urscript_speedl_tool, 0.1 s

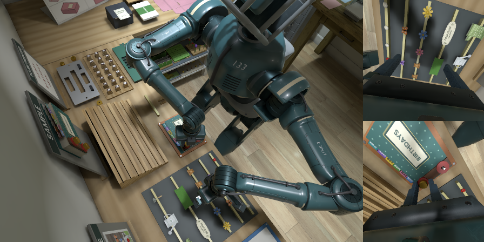R 103 881 391, 0 100 -1, 100 0 8, 27. L 175 825 170, 0 100 0, -84 0 -54, 110. Base. Camera 936, 8 87 49, 100 -9 0

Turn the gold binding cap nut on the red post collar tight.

speedl(in_tool([0.000, 0.000, 0.000, 0.00, 0.00, 0.00]), a=5) # right
rq_move(210) # right
speedl(in_tool([0.000, 0.000, 0.000, 0.00, 0.00, 0.00]), a=5) # left
rq_move(0) # left
set_base([0.000, 0.000, 0.00])
